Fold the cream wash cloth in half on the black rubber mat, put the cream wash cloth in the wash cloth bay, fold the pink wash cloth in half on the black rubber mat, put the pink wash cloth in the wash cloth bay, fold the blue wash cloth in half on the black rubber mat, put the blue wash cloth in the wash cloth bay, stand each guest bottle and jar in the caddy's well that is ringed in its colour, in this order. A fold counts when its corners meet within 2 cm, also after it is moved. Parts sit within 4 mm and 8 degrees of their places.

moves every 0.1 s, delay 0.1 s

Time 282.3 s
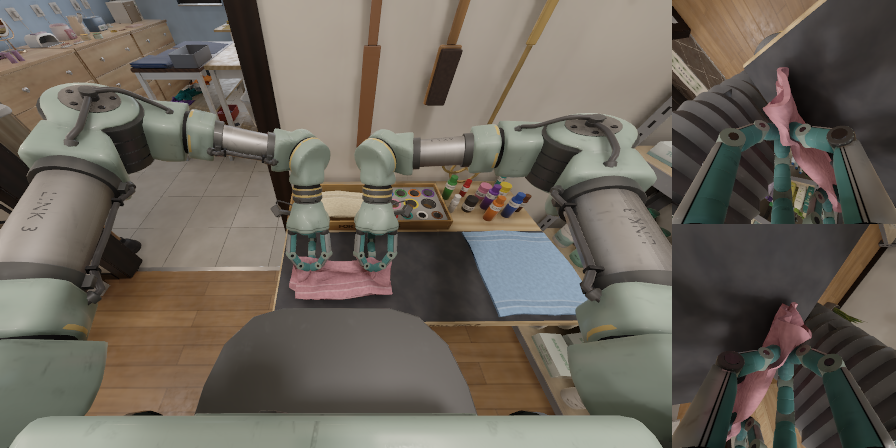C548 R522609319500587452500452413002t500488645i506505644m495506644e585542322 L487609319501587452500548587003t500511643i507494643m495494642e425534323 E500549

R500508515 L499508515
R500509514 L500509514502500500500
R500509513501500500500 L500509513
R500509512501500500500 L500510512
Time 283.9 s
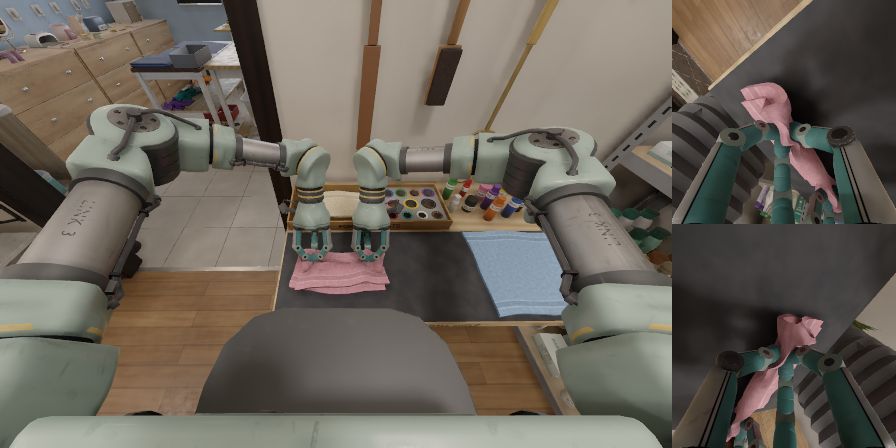C548 R522621332500589455500455411002t500488645i506505644m495506644e580548324 L487621332501590456500544590003t500511643i507494643m495494642e430541325 E500549

R500505502 L500505502
R500504502501500500500 L500504502
R500504501 L500504501
R500503501 L500503501
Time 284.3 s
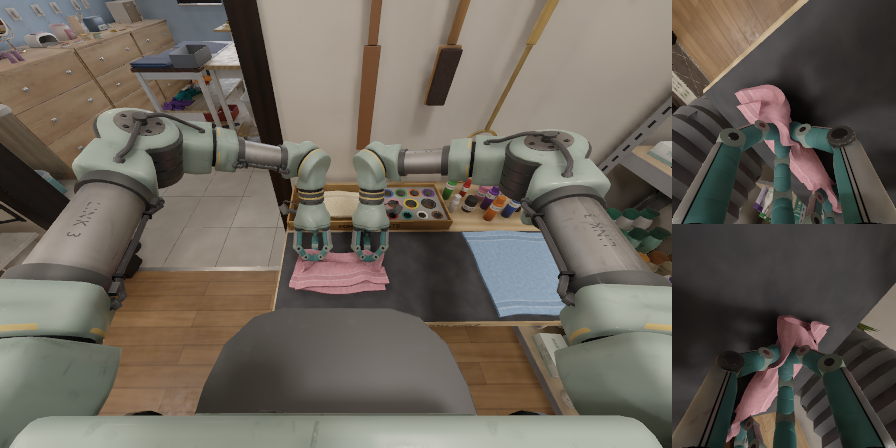C548 R522623333500590456500456410002t500488645i506505644m495506644e579549324 L487623333501590456500544590003t500511643i507494643m495494642e431542325 E500549

hold
hold
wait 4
R499499500 L500499501
hold
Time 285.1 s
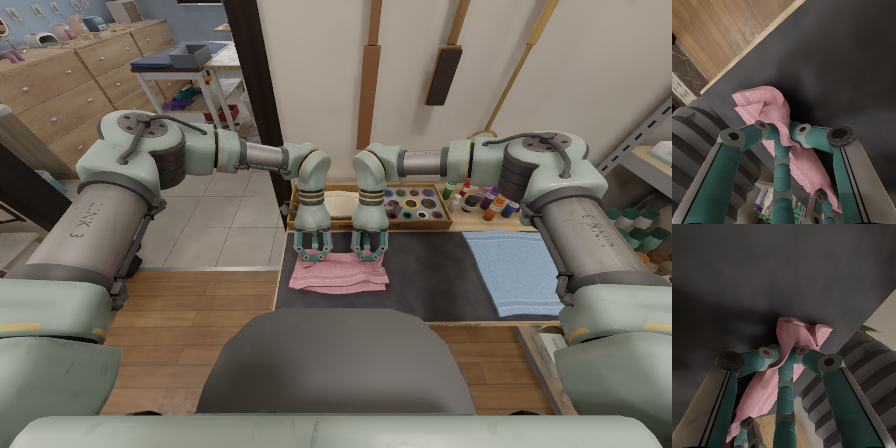C548 R522624333500590456500456410002t500488645i506505644m495506644e579549324 L487624333501590456500544590003t500511643i507494643m495494642e431543326 E500549

hold
hold
L500498499
R500498499
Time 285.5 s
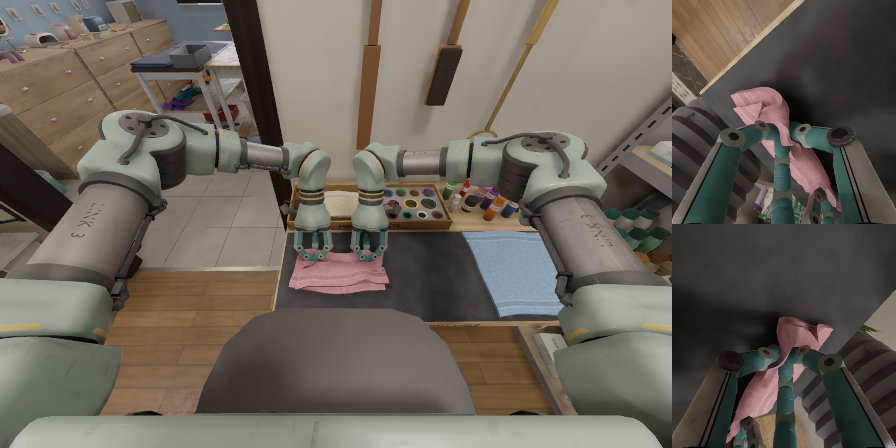C548 R522624333500590456500456410002t500488645i506505644m495506644e579549324 L487624334501590456500544590003t500511643i507494643m495494642e431543326 E500549

hold
hold
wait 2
R500499501 L500499501
R500499502499500500500 L499499502499500500500
